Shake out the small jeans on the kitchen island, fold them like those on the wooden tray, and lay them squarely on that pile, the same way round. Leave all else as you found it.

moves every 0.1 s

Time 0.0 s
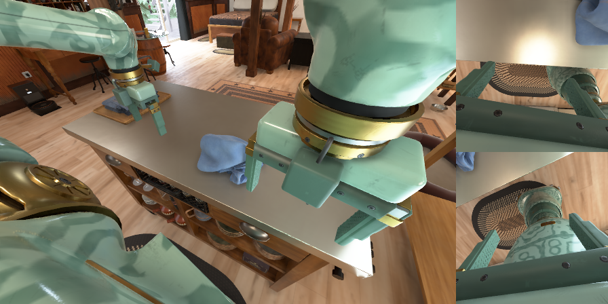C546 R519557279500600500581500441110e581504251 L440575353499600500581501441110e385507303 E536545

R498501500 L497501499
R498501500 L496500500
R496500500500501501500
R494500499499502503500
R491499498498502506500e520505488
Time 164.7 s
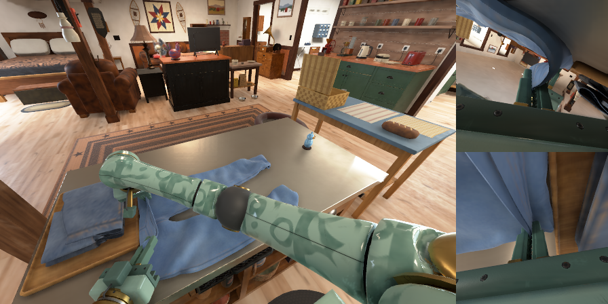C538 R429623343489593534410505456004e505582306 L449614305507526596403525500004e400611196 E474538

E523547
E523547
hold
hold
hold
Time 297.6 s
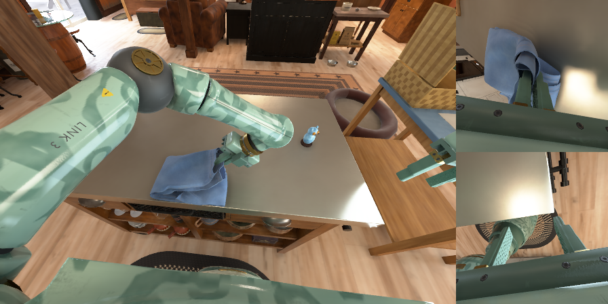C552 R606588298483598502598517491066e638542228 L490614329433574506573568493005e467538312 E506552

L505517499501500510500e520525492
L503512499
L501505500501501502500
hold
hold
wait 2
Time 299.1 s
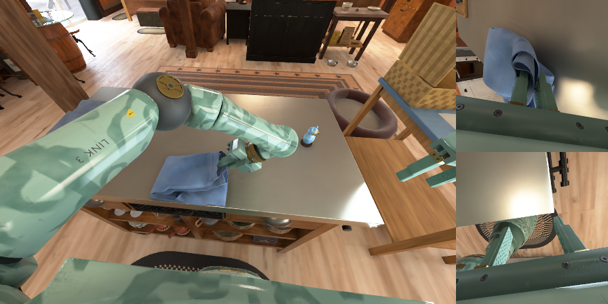C552 R606588298483598502598518491066e638542228 L491619329426567507567574493015e473546310 E506552

L500501500
hold
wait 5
L503501500
L506500499e504501499
L509500498500500501500e506504497
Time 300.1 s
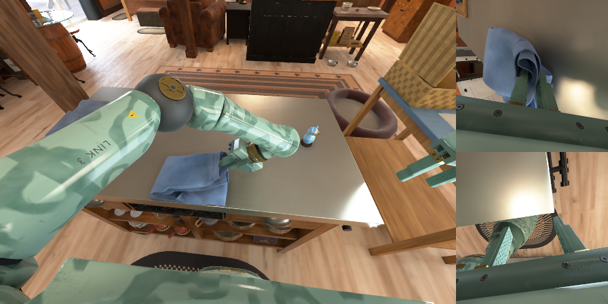C552 R606588298483598502598518491066e638542228 L493619329426567507567574494014e474546309 E506552

L510500498e508503496
L510500499e508503496
L509500499500500501500e507504496
L511500499500500500500e507504496
L513498499500500499500e507501496
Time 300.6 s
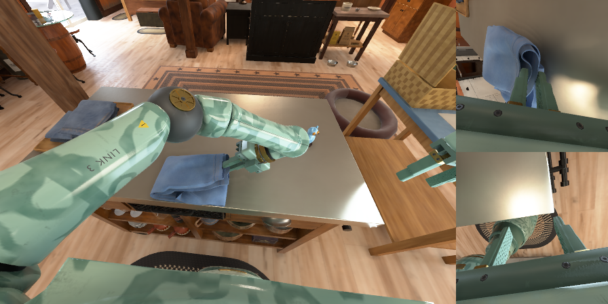C552 R606588298483598502598518491066e638542228 L497618328425566507565575493014e478550307 E506552

L515497498500500498500
L516497498500500497515
L512492498500500494500
L506485497499500490515
L502481497499500487500
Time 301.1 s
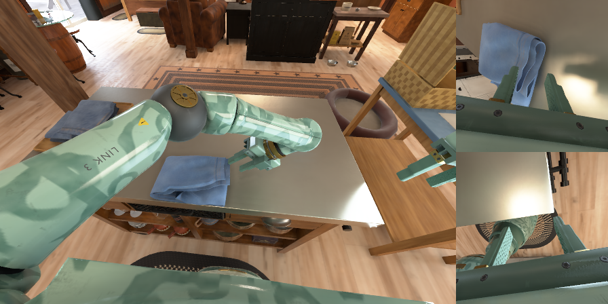C552 R605588298482598502598518491066e638542228 L504615327430571507571571493042e478547307 E506552

L501479497498500485516
L494482496498500485500
L484486496498500485517e450487517
L477489496498500484500
L474489497498499484516
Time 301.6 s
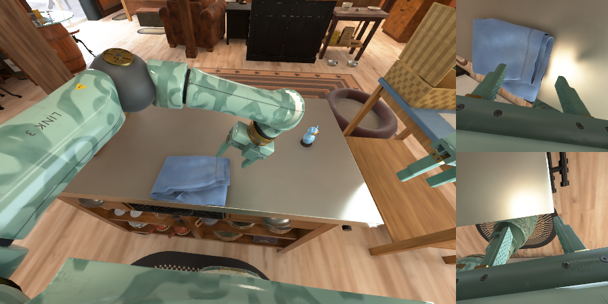C552 R606588298482598502598518491066e638542228 L501605325452587505587549491077e455540315 E506552

L475490497498499485500
L476490496498500485500
L474495497498500485500
L472501498498500486500e445515494
L470506499498500486500
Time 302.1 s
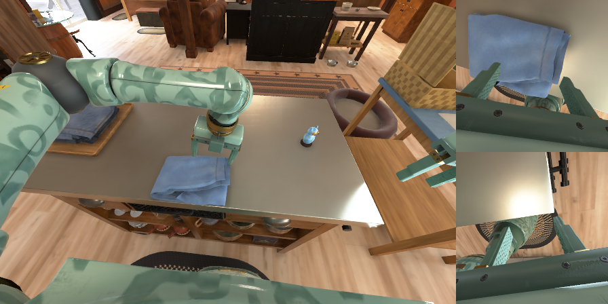C552 R606588298482598502598518491066e638542228 L486601324481598502598519490093e425543316 E506552

L470507500498500486500
L471507500498499486500
L471507499498500487500
L479505500499500491500
L490503500
